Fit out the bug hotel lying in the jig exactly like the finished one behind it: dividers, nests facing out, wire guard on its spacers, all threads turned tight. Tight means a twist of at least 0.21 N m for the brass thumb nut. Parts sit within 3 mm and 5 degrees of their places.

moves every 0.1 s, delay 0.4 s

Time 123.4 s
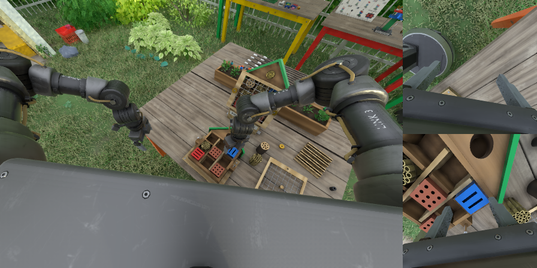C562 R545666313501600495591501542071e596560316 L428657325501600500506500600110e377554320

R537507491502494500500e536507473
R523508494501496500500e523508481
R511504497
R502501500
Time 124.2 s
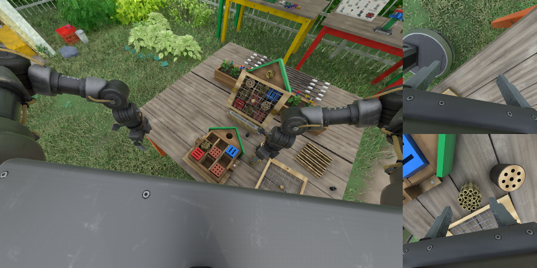C562 R575669306500600500582500557071e624563299 L428656326500600500506500600110e377553320

R500509500
R500519500
R500522499
R500518500
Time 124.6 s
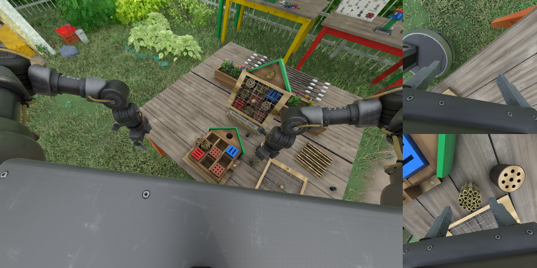C562 R575669306500600500583500556071e624563299 L428656326500600500506500600110e377553320

R500510500
R500503500
hold
R500500500501500500472
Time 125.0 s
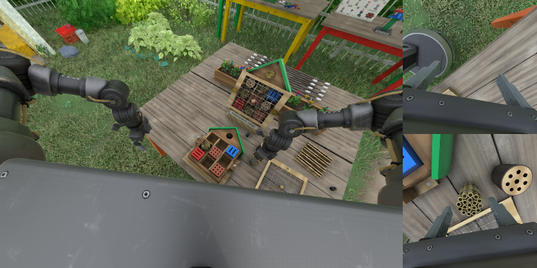C562 R575675306500600499583500556071e623567298 L428656325500600500506500600110e377553320

hold
R500500499500500500500
hold
hold
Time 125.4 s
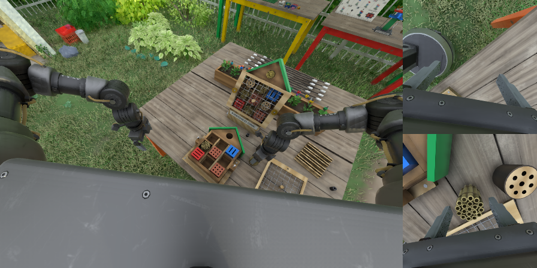C562 R575677306500600500583500556071e623569298 L428656326500600500506500600110e377553320

hold
R500498500
R500490500
R500481500500500500490
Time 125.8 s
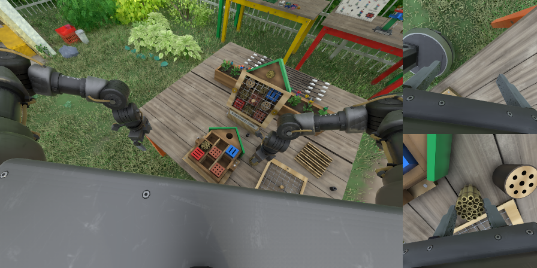C562 R575677306500600500583500556051e623569298 L428656325500600500506500600110e377553320

R500476500
R500477500
R500485500
hold
hold
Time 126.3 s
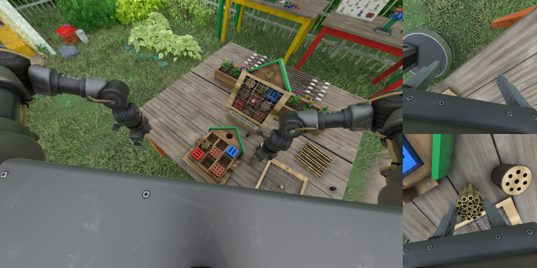C562 R575672306500600500583500556051e623567298 L428656325500600500506500600110e377553319

hold
hold
hold
hold
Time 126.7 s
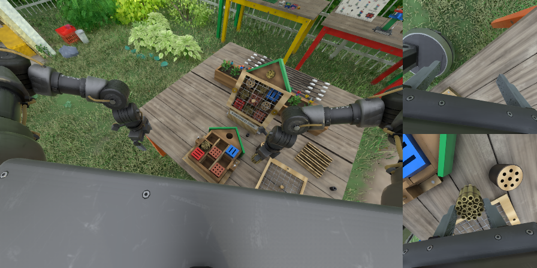C562 R575667306500600500583500556051e624562298 L428656325500600500506500600110e377553319

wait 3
R496485502500503500500
R491471504500506500500
R480464508500509500500e484473516
R470466512500510500500
R461472516500511500500
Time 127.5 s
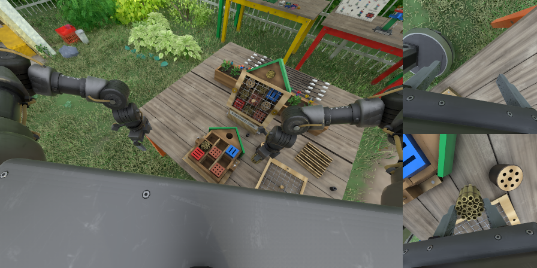C562 R575667306500600500583500556051e624562298 L428656325500600500506500600110e377553320

R456479518499511500500
R454485520500511500500
R453489520500511500500
R453495519500510500500
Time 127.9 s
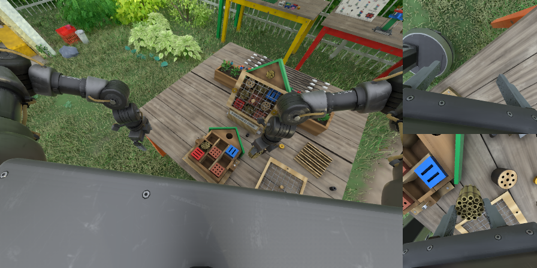C561 R565653310500600500589500545051e619553304 L428656326500600500506500600110e377554320

R452501519500510500500
R456512518500510500500e454509514
R463522515501510500500e461518509
R477525510501508500500e475521504
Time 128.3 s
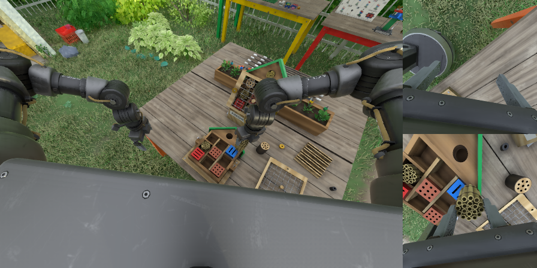C562 R544647319500600500596500529051e597550316 L428656326500600500506500600110e377554320

R490523504501506501500e487518501
R498515501e498512499
R501506500500501500500
hold
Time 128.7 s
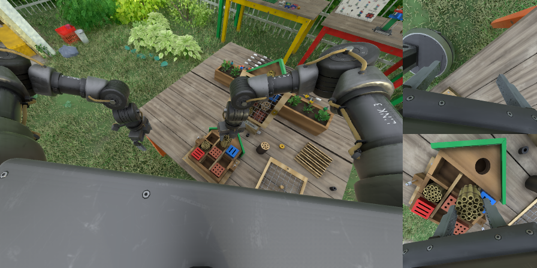C562 R530654325500600500599500516051e584554320 L428657325501600500506500600110e377554319

hold
hold
hold
hold
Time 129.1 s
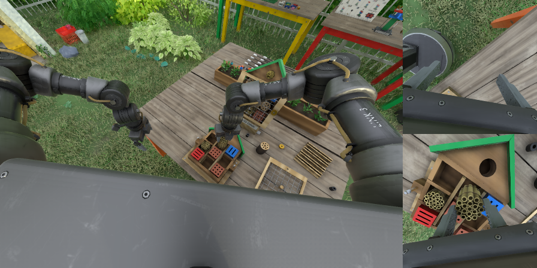C562 R528659326500600500599500512051e580559320 L428657326500600500506500600110e377554320

hold
R500501500
R500504500
R500513500
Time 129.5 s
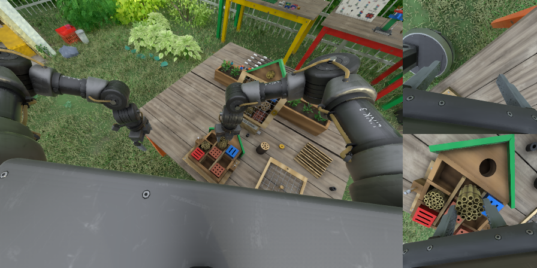C562 R528659325500600500599500512051e580560320 L428657325500600500506500600110e377554320

R500522500
R500528500
R500528500
R500525500
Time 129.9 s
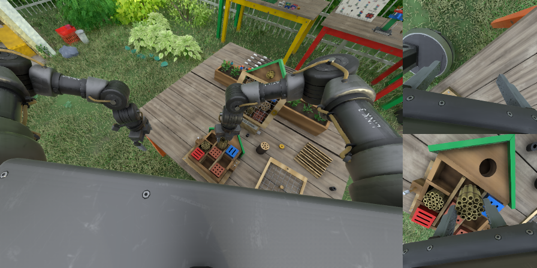C562 R528660326500600500599500512051e580560320 L428657326500600500506500600110e377554320

R500520500
R500512500
hold
hold
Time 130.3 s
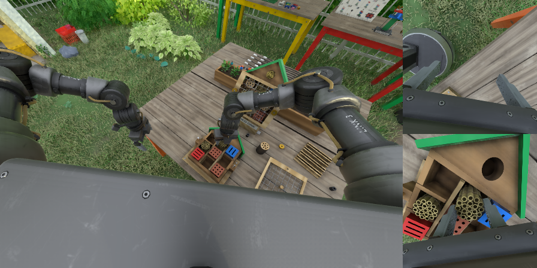C562 R528671326500600500599500512051e578568319 L428657325500600500506500600110e377554319

R500500499500500500510
R500500500500501500506
hold
R500500500500500500500
hold
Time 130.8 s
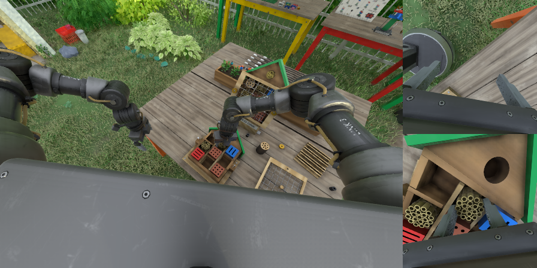C562 R528676326500600500599500512051e578572318 L428657326500600500506500600110e377554320

hold
R501498500
R502490500
R505482500500502500500
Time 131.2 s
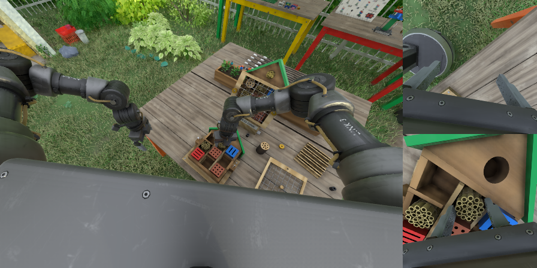C562 R528676326500600500599500512057e578572318 L428657325500600500506500600110e377554320

R519482499500506500500
R535486499500511500515e534486496
R549491498500514500500
R554494498500514500500
R555497498500515500500
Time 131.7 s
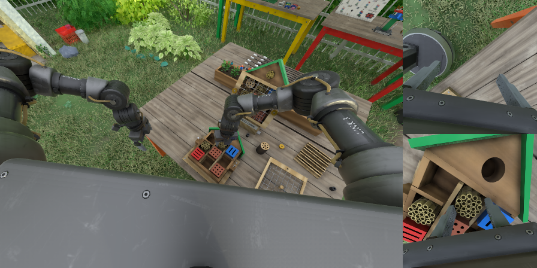C562 R530671326500600500599500510057e582568318 L428657325501600500506500600110e377554320

R555497498500515500500
R555498498500515500500
R555498498500515500500e542492476
R555500498500515500500
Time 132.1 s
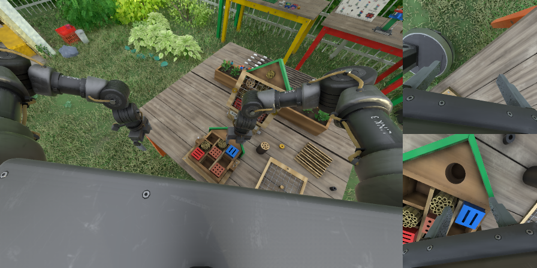C562 R546667325500600500600500494072e596565315 L428656326500600500506500600110e377553319

R553502499500515500500
R545506498499513500500
R532508498500509500500
R516506499500505500500
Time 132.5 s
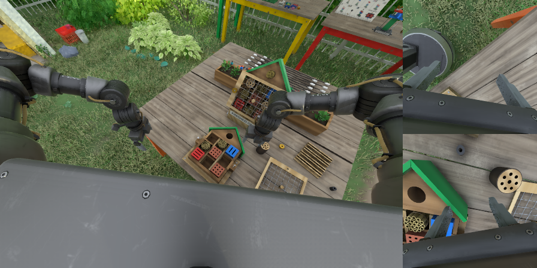C562 R569667324500600500596500472072e616562305 L428656326501600500506500600110e377553320

R505502500
hold
hold
hold
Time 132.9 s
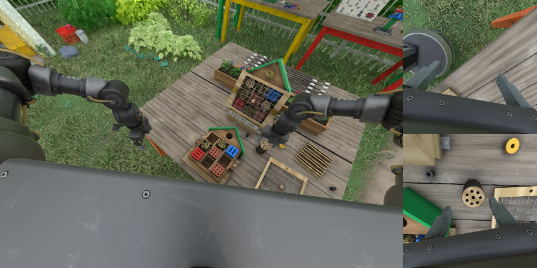C562 R587669324500600500589500455072e627562296 L428656326500600500506500600110e377553320

R500510500
R499519500
R499522500
R500517501
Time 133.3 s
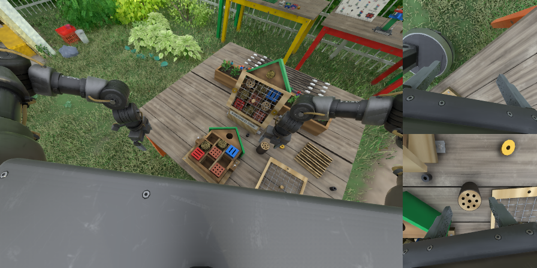C562 R589669323500600500589500454072e629562295 L428656325501600500506500600110e377553319

R500510500
hold
hold
R500500499500500500471
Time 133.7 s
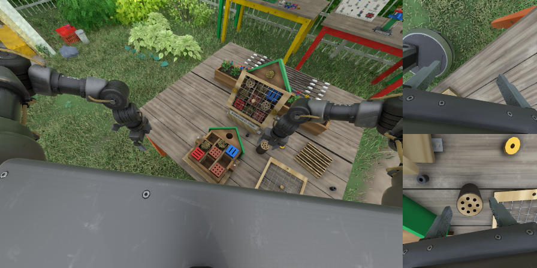C562 R589675324500600500589500454072e627566295 L428656326500600500506500600110e377553320

hold
R500500500
hold
R500498500
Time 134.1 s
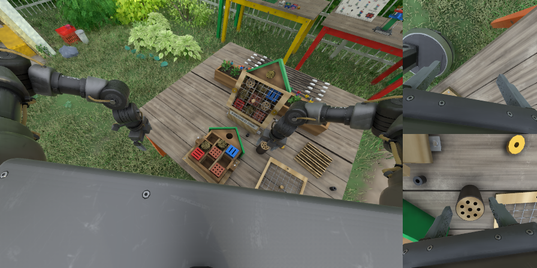C562 R589678324500600500589500454072e626568296 L428656326500600500506500600110e377553320

R500490500
R500481500
R500476500500500500490e505482500
R500477500e503483501
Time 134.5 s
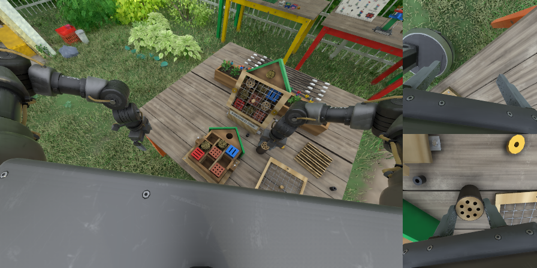C562 R589678323500600500589500454051e626568295 L428656325500600500506500600110e377553320

R500485500e502490500
Re501496500
hold
hold
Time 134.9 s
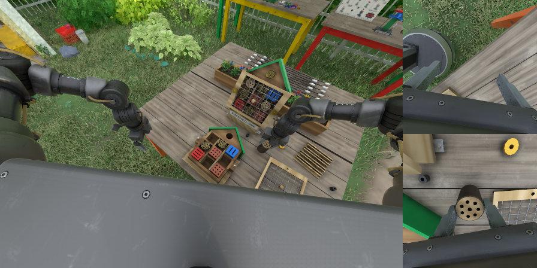C562 R589671323500600500589500454051e628564295 L428656325500600500506500600110e377553320

hold
hold
hold
R496485500
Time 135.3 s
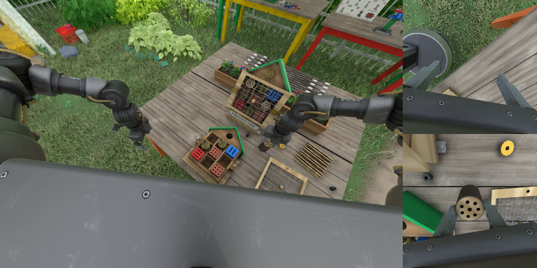C562 R589668324500600500589500454051e628561295 L428656325500600500506500600110e377553320

R490472502
R476469504
R462476506500501500500
R452483509
R449490509e462495529
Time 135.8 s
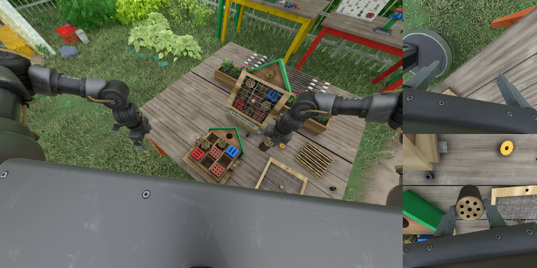C562 R588664324500600500589500454051e628560295 L428656325500600500506500600110e377553319

R448493509
R448494509
R448493508500501500500
R448493509
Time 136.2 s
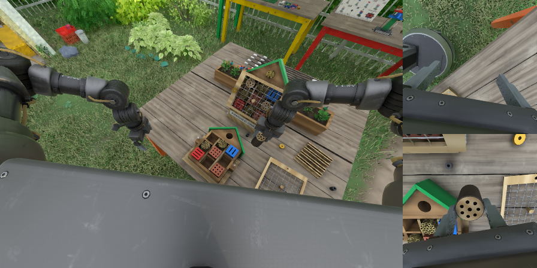C562 R572655327500600500588500453051e621555302 L428656326500600500506500600110e377553320

R448493509
R448493509
R448494509
R450496509e453498510
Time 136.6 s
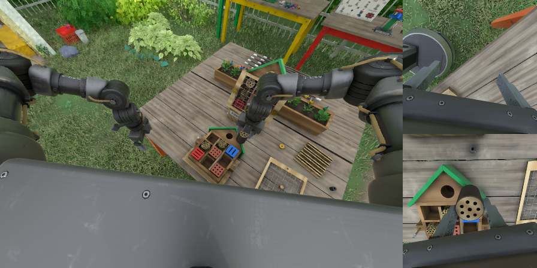C562 R550652330500600500588500452051e604555313 L428656326500600500506500600110e377554320

R454505507501501500500
R462515506
R476521503
R490520502
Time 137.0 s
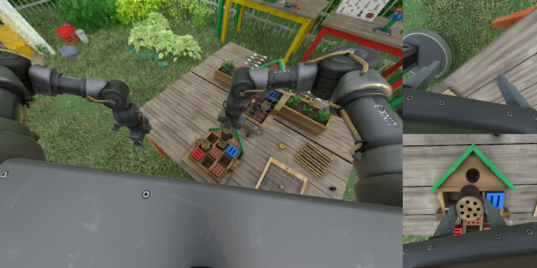C562 R529650334500600500588500452051e584555320 L428657325500600500506500600110e377554319

R498513501500500501500
R500505501
R501501500
hold
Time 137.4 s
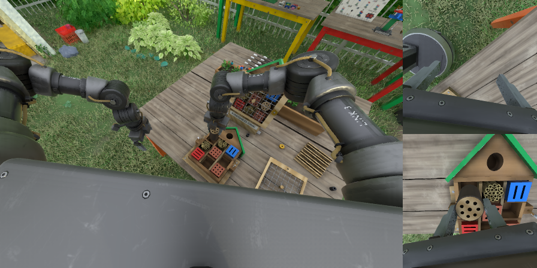C562 R516656336501600500587500451051e568559322 L428657325501600500506500600110e377554320

hold
hold
hold
R500501499
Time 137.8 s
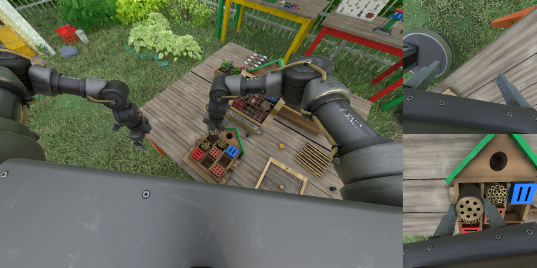C562 R515659337500600500587500451051e567562321 L428657326500600500506500600110e377554320

R499503499
R499513499
R500522500
R500528500
R500528500
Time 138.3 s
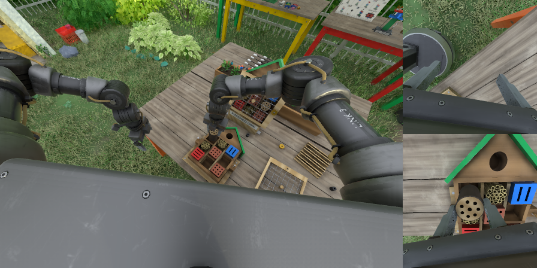C562 R515659337500600500587500451051e567562321 L428657326500600500506500600110e377554320

R500526500
R500521500
R500512499
hold
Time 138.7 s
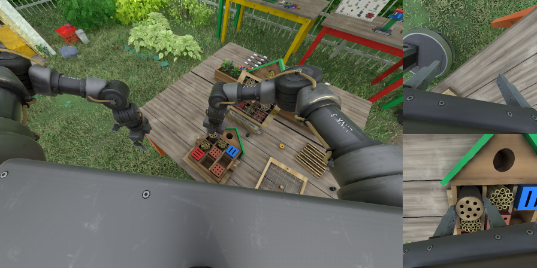C562 R515668337500600500587500451051e565567320 L428657325500600500506500600110e377554319

hold
hold
hold
R500500500500500500510
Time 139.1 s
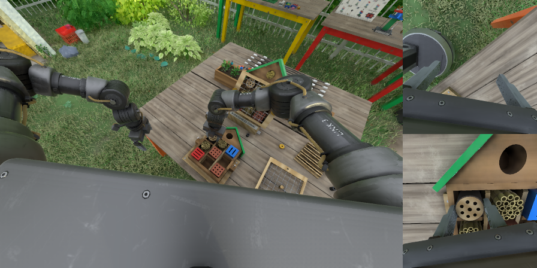C562 R515676337500600500587500452051e564574319 L428657326500600500506500600110e377554320

R500500500500500500506
hold
hold
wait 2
R500495500
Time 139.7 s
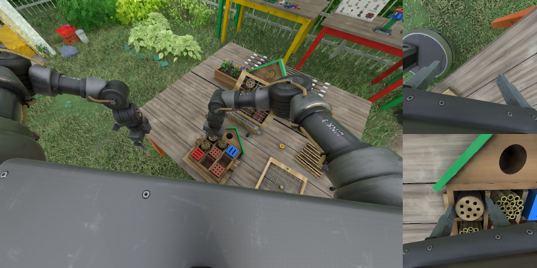C562 R515676337500600500587500451059e564574319 L428657325500600500506500600110e377554320

R500487500
R500483500
R500484500
R500489499
hold
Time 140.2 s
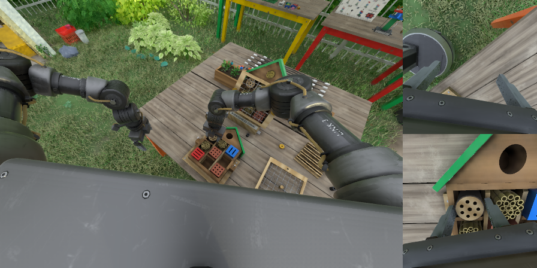C562 R515675337500600500587500451057e564573319 L428657325500600500506500600110e377554320

R500499500
hold
hold
R500499500
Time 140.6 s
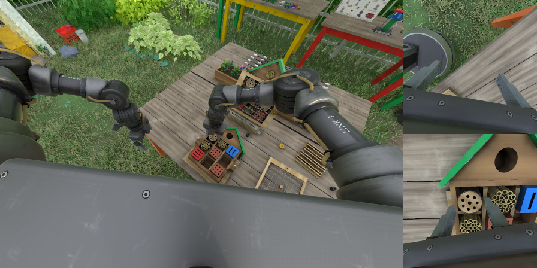C562 R515669337500600500587500451057e565569320 L428657326500600500506500600110e377554320

R500495500e498492501 L500495500e502494501
R500487500e498484501 L500487500e502486501
R500479500e499478501 L500479500e501480501
R500475499e501477501 L500475499e500478500
R501479499e501481500 L500478499e500481500
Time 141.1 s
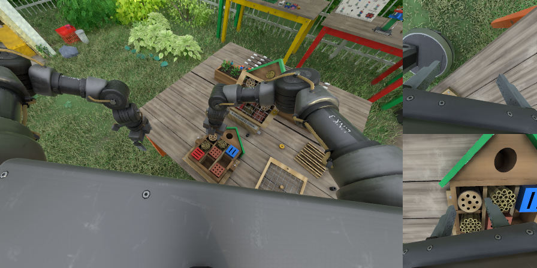C562 R515669337500600500587500451057e565569320 L428657325500600500506500600110e377554320

R500480500e500481500 L501479500e500481500
R500481500e499481500 L500481500e501482500
R500481500e499481500 L500481500e501481501
R500485500e499484499 L500485500e502484501
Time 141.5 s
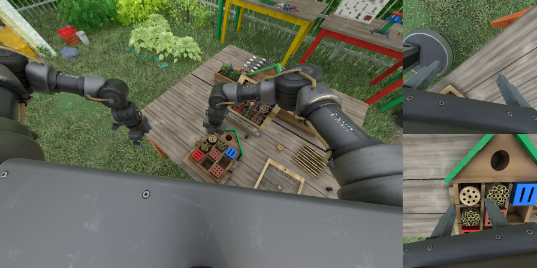C562 R515667337500600500587500451057e565568321 L428654325500600500506500600110e377553320

R500492500e498490499 Le502491501
hold
hold
R500500500
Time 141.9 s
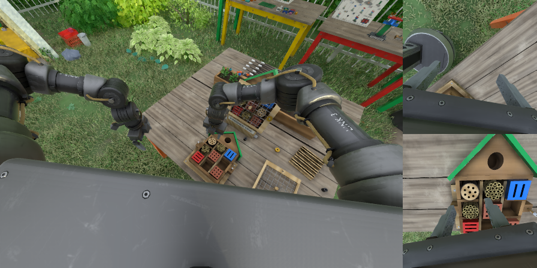C562 R515667336500600500587500451057e565568320 L428655325500600500506500600110e377553319

hold
hold
B496500497
B484500490
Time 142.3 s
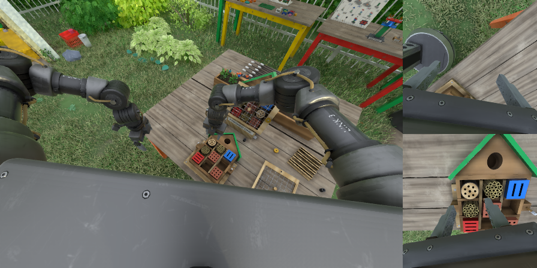C562 R515669336500600500587500451057e565568320 L428657325500600500506500600110e377553320

B470500482
B464501478
B470501480
B485500491
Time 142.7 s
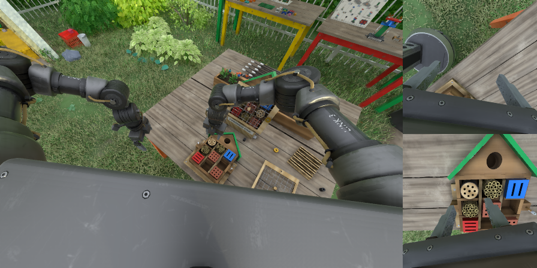C562 R515669336500600500587500451057e565568318 L428657325501600499506501600110e377553318

hold
hold
hold
hold
